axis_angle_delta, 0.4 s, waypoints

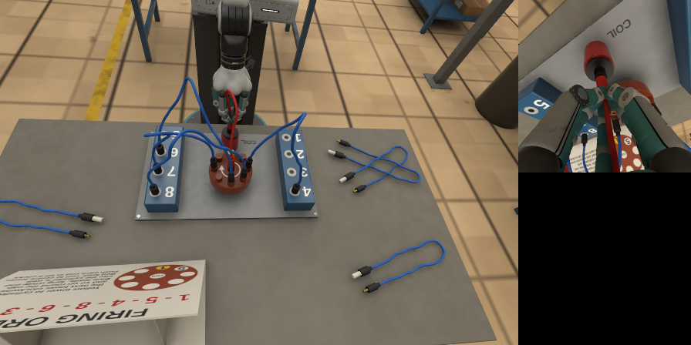R 493 42 943, 23 2 -97, 96 14 23, 4, tips 0 -8 147, 8 -2 148, 6 9 148, -7 9 148, -10 -3 148. Base. Camera 1055 63 1537, -54 9 -84, -2 99 12

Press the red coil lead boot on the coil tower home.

position: -0.1 0.0 -1.2; rotation: -0.28 0.94 -0.20 0.3; gripper: 1.9; thumb: 0.0 2.0 -1.4; index: -3.0 0.8 -2.3; middle: -1.8 -2.6 -2.3; ring: 1.9 -2.4 -2.3; little: 2.9 0.8 -2.3
base: 0.0 0.0 0.0
